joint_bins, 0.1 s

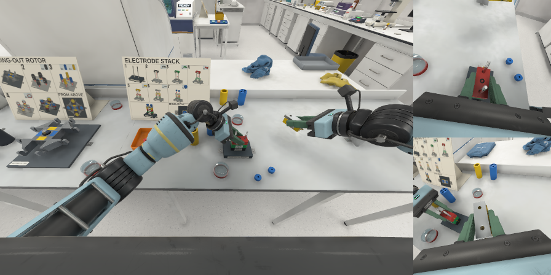R joints 110 80 -94 121 -110 31 20, 536 -308 173, 70 42 -57, 51 -86 0, 29. L joints 76 2 -51 75 -107 70 -40, 534 -133 82, -1 -75 -66, -100 1 1, 29. Torso joints 441. Base. Head 0 49. Camera 173 0 500, 66 0 -75, 0 -100 0

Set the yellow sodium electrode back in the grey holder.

128 128 128 128 128 128 128 0 128 128 128 128 128 128 127 111 128 128 128 128 128 128
